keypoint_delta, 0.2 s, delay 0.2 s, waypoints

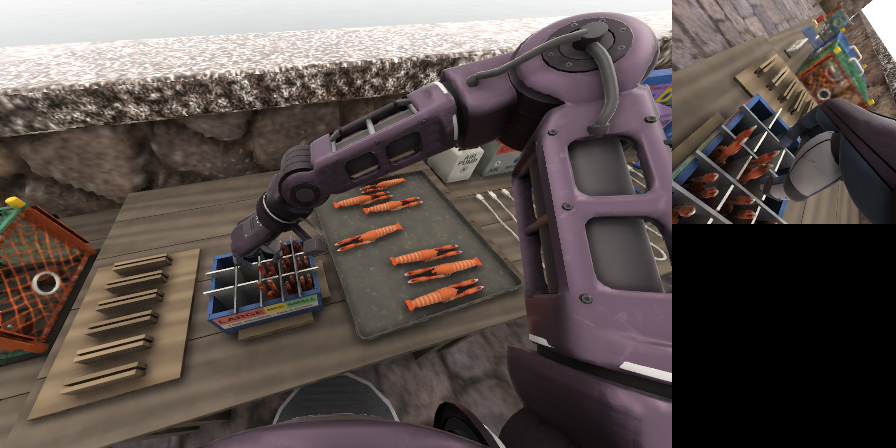R -135 357 211, -3 99 12, -96 0 -28, 23, tips 13 15 105, 13 64 105, 5 36 62, -8 34 55, -18 33 50. Base. Head -1 50. Camera 522, 0 77 64, 100 0 0

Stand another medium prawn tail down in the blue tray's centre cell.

R500520500497500499505500501t500500500i500500500m500500500r500500500l500500500 B500500500
